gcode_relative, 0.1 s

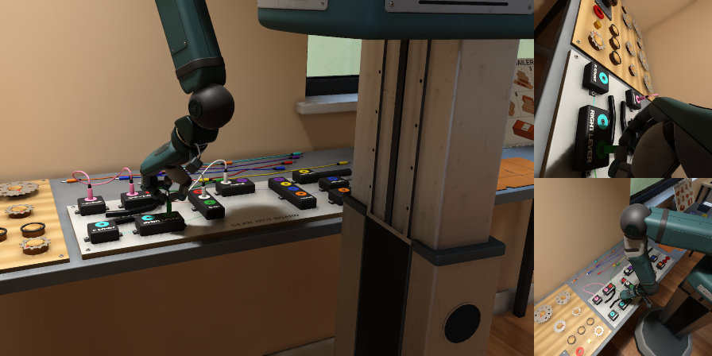R 230 -318 63, -20 -27 -94, 80 -60 0, 0, tips 17 36 106, 19 54 108, 7 43 71. Base. Camera 401 660 426, -34 -89 -31, -94 35 2

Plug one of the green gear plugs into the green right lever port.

G91 G1 X-0.1 Y0.5 Z-2.6
M100 (index) -0.1 -0.3 -1.0
M100 (middle) 0.0 0.0 -1.1
